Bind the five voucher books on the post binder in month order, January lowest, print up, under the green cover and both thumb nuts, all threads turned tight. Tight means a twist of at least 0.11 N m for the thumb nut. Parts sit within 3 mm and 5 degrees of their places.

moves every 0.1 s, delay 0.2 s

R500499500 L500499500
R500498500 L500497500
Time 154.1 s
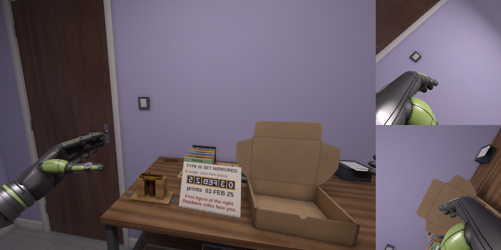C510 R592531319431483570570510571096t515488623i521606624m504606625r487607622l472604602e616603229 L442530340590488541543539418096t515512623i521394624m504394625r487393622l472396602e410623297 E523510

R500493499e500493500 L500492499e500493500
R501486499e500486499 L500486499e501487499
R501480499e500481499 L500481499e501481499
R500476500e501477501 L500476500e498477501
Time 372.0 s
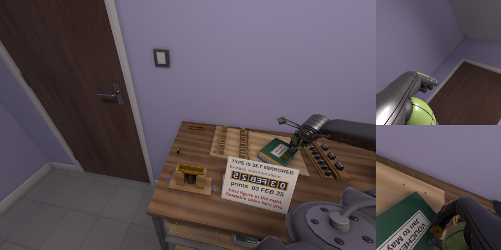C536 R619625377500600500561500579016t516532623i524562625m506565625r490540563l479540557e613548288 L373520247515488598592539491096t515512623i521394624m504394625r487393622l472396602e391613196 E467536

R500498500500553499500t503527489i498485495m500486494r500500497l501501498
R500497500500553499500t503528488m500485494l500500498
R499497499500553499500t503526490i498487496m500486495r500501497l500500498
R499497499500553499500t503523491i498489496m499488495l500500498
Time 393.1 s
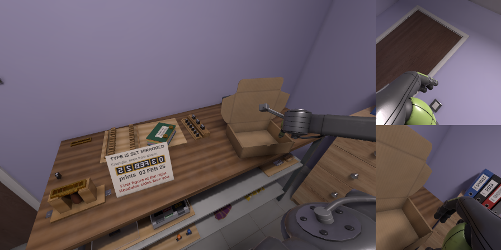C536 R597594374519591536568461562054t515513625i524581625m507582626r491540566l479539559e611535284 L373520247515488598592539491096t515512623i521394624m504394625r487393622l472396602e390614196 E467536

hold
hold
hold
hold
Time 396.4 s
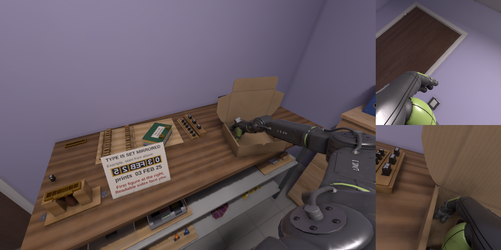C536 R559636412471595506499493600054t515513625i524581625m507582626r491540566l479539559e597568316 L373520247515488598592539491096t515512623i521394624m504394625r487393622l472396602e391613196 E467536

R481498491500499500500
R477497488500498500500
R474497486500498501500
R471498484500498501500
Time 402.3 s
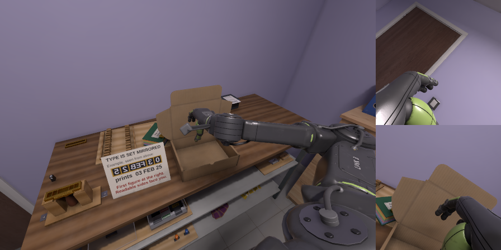C536 R503589369479590539482457589070t515505625i524590625m507589626r491540566l479539559e594566321 L373521247515488598592539491096t515512623i521394624m504394625r487393622l472396602e391614196 E467536

done
